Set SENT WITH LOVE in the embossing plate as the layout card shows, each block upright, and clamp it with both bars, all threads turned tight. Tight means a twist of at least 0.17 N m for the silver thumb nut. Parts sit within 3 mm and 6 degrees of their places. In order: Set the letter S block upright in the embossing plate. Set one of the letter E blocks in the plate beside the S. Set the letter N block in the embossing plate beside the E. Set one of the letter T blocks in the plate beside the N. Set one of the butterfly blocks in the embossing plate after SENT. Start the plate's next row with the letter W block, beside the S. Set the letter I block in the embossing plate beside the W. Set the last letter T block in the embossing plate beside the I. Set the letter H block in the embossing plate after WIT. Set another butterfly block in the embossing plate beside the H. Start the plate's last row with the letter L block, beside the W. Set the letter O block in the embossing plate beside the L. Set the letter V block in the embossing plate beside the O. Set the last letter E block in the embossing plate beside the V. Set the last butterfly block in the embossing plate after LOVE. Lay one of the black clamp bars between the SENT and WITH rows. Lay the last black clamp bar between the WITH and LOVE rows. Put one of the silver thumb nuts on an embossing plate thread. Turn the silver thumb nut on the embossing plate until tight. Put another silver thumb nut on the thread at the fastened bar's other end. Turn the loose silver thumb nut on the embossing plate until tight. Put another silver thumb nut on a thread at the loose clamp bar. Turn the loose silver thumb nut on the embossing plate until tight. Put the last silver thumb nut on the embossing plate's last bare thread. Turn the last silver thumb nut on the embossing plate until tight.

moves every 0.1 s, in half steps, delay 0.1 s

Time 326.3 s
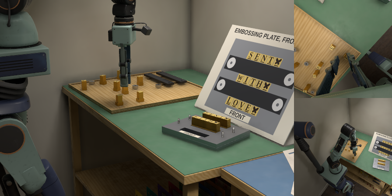C516 R480597650501600499484499401033e452450619

R420500595503478501500
R422500594501478502500
R421500597501478502500
R424502593501478502500
R425504591501478502500
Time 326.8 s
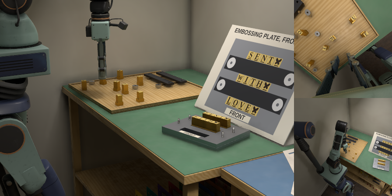C516 R459597676500600499505499400033e446450636

R428508588502480499500
R444516565502484499500e481516557
R464520542501490502500e492518545
R482516523e500514525
R494510508
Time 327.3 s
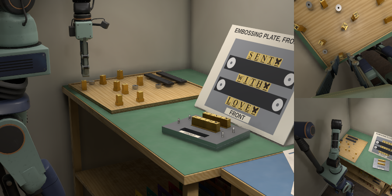C516 R442600695500600499521499402033e442454652

R501504502502500499500
R502500499
hold
hold
hold
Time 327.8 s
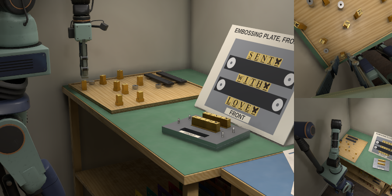C516 R441602696500600500522500402033e442455654

R502510499500498500500
R502520499
R503530501
R501532502
R500526500
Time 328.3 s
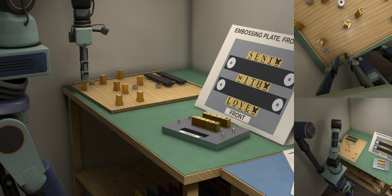C516 R441607696500600500522500403033e443457656

R499518498
hold
R500502500
hold
R500500500500500500468
hold
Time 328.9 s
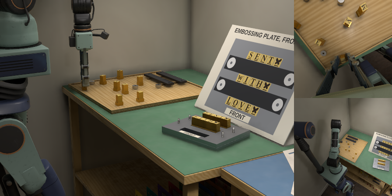C516 R441610696500600500523500403033e444460660

hold
hold
hold
hold
hold
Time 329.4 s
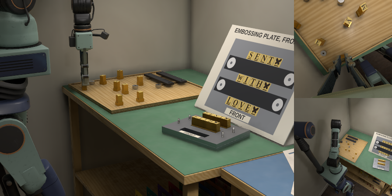C516 R441610696500600500523500403016e444460660

hold
R500488500
R500472500
R502444499
R504426494500502500500
R518436473500508500500
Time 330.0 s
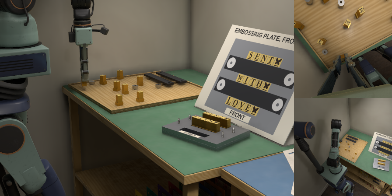C516 R441603696500600500523500403015e443456655

R536460445501514502500
R555480420501518502500
R568492403498522501500
R572498395498526501500
R571500398500526500500
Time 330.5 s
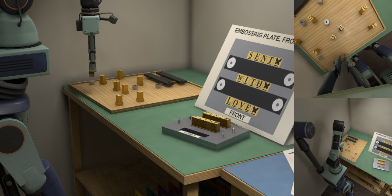C516 R453593680500600501509500400015e442448636

R572500395500526500500
R570500396497524499500
R573500397497524499500
R571498400497524499500
R572498395498526501500
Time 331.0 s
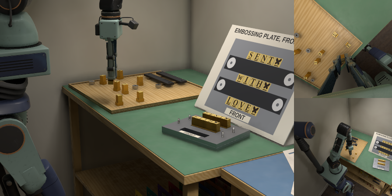C516 R473593652500600501485501401015e446447619

R572500395500526500500
R573500397499526498500
R575500396499526498500
R573500397497524499500
R571500398497524499500
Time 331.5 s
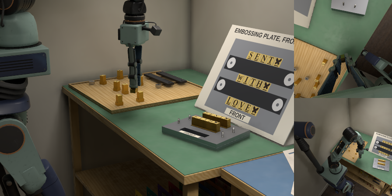C516 R493593623499600501461501408015e450450602

R573500397499524498500
R574500395499526498500
R572500395497526499500e525530462
R571500398497524499500e526532466
R570502402499524498500
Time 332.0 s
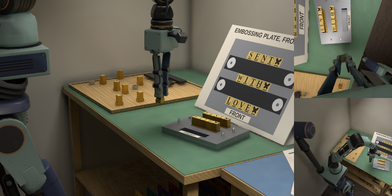C516 R513593594499600500441500419015e456457589

R562506409499522498500
R547522433497516499500
R530540458497510499500
R516546480
R504540494
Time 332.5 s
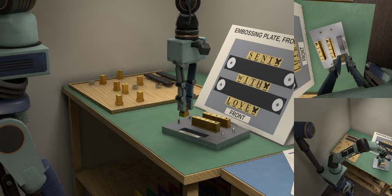C516 R528598574499600500428500431015e464469580

R501526502499500498500
R499512504
R501502502
hold
R500500500
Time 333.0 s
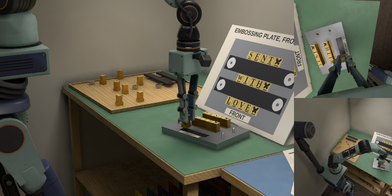C516 R528605573500600500428500431015e467472579

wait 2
R498504501
R496508501
R496510501
R498510501
R499512503
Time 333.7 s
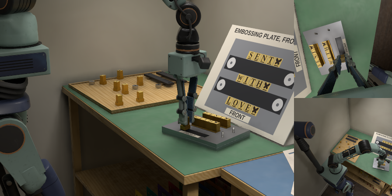C516 R528606573500600500428500431015e467473579

R499514503
R499512503
R499508503
R500504500
hold
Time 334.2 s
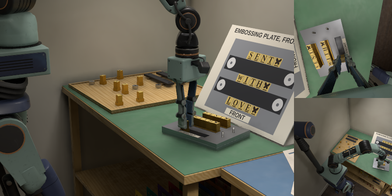C516 R528609573500600500428500431015e468474579

R500504500
hold
R500504500500500500510
R500504500500500500509
hold
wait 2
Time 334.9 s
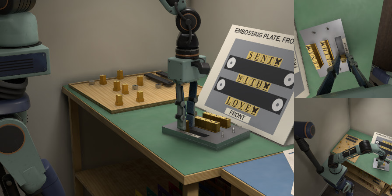C516 R528610574500600500428500431025e469475579

hold
R500488500
R499472503
R497452510500498500500
R495444523502494499508
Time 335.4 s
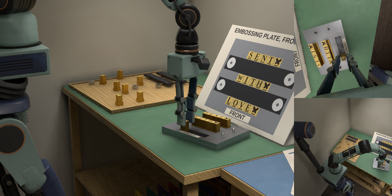C516 R527606574500600500428500431025e467473579

R489454554502484499500
R477474588500476500500
R474490610498470501500
R472498617499468503500
R470500622501468502500
